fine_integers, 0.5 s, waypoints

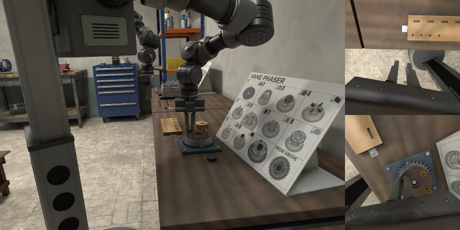R 352 -143 65, 0 0 -100, 80 -61 0, 9. L 380 221 133, 0 0 -100, -66 -75 0, 20. Base. Camera -165 -767 352, 55 79 -27, 81 -58 -3
35194,-14258,6456,28147,13948,-17,903,37992,22104,13301,29395,-11069,-24,2003,0,0,0

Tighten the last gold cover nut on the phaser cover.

35215,-14222,6530,28196,13855,-19,2003,37972,22049,13334,29376,-11141,-24,2003,15,0,13
